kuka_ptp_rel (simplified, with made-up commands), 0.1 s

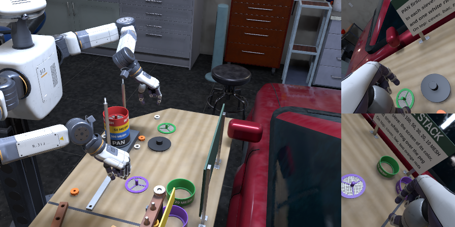R joints 87 82 -88 120 71 -57 32, 502 -342 153, 0 0 -100, 98 20 0, 11, tips 15 28 125, 15 66 125, 6 43 74, -10 40 66, -21 39 60. L joints 100 38 -96 120 58 -84 89, 525 98 190, 3 0 -100, -100 -7 -3, 31, tips 15 -15 125, 15 -78 126, 7 -43 74, -10 -40 66, -21 -39 60. Torso joints 684. Base. Camera 766 -1144 917, -10 84 -53, 99 14 3

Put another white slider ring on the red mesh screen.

L: PTP_REL {A1 -1.45, A2 3.14, A3 -0.61, A4 0.02, A5 -1.07, A6 2.39, A7 -2.27}
L: GRIP(31.3)
